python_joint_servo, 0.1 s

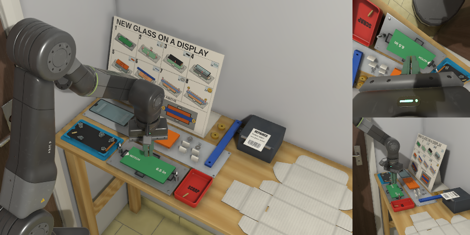R joints 35 30 99 1 51 -41, 369 -293 73, 0 1 -100, -10 100 1, 3. Torso joints 441. Camera -493 -339 1051, 72 -3 -69, -2 -100 2
arm.servo_j([0.610, 0.530, 1.723, 0.014, 0.892, -0.717])
arm.gripper.move(0.003)
torso.move(0.441)

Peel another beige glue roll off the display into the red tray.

arm.servo_j([0.733, 0.550, 1.694, 0.003, 0.902, -0.894])
arm.gripper.move(0.000)
